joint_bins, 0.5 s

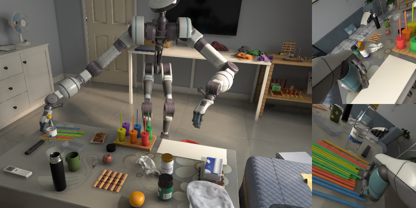R joints 30 46 18 49 78 -38 -46, 528 -868 -1, 7 -1 -100, 97 -24 7, 0, tips 24 45 133, 27 71 135, 9 54 92. L joints 75 45 -51 92 62 -55 -6, 799 209 219, 0 0 -100, -77 64 0, 21, tips 21 -37 153, 30 -79 155, 6 -79 155. Torso joints 347. Camera 2145 -167 967, -91 7 -41, 6 100 3

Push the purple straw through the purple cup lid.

126 127 127 131 126 130 132 0 129 127 128 128 128 128 128 128 128 128 128 128 128 128 128 128 47 128 128 128 128 128 128 128 128 128 128
